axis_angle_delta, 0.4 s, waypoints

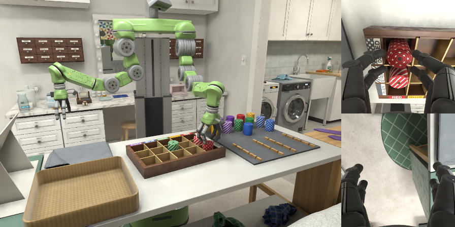R 178 -558 176, 0 0 -100, 100 1 0, 126, tips 18 -74 147, 18 74 147, -18 74 147, -18 -74 147. L 555 202 94, -9 -6 -99, 27 -96 3, 51, tips 18 33 147, 18 -33 147, -18 -33 147, -18 33 147. Base. Camera 1569 -197 535, -94 19 -27, 20 98 -1

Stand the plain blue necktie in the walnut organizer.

right position: 0.0 0.0 0.0; rotation: -0.70 -0.71 -0.01 0.1; thumb: 0.0 0.0 0.0; index: 0.0 0.0 0.0; middle: 0.0 0.0 0.0; ring: 0.0 0.0 0.0
left position: -3.1 4.9 2.0; rotation: 0.07 -0.06 1.00 12.7; gripper: 5.1; thumb: 0.0 0.0 0.0; index: 0.0 0.0 -0.1; middle: 0.0 0.0 0.0; ring: 0.0 0.0 0.0
base: 0.0 0.0 0.0
